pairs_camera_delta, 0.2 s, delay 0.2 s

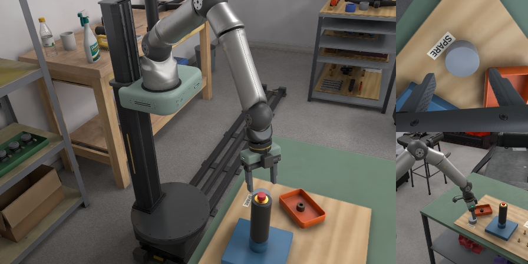R 195 157 1053, 12 91 41, 91 -26 31, 72. Base. Camera 801, -5 -84 -54

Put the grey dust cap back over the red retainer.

position x=+2 y=+17 z=+13 rotation rx=+0.0 ry=+0.1 rz=+0.0
